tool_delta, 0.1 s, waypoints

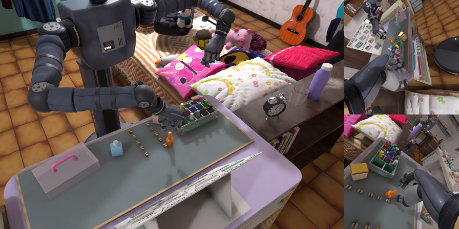R 10 717 699, 0 100 0, 90 1 43, 24, tips 15 27 124, 23 66 125, 6 66 125, -10 40 66, -21 39 59. L 197 670 1093, 0 100 0, 54 0 84, 24, tips 15 -27 124, 24 -66 125, 6 -66 125, -10 -40 66, -21 -39 60. Base. Camera 831, 2 68 73, 100 -3 0

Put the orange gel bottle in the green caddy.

R500500513499500500495t500504500i500496500m500495500r500500500l500500500 L500499500500500499499t500500500i500500500m500500500l499500499 B500500500
